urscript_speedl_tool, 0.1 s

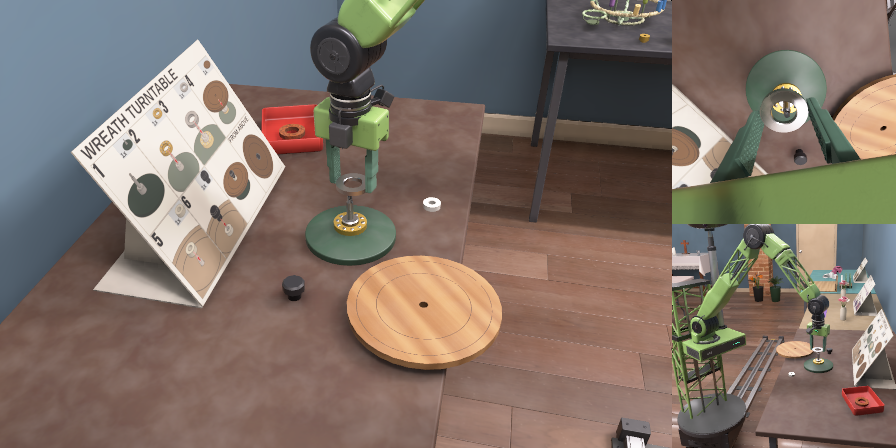R 10 598 917, 1 100 1, 87 0 -49, 57. Base. Camera 702, -2 60 80, 100 3 0

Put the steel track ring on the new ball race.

speedl(in_tool([-0.025, -0.004, 0.003, 0.00, 0.00, 0.00]), a=5)
rq_move(139)
set_base([0.000, 0.000, 0.00])
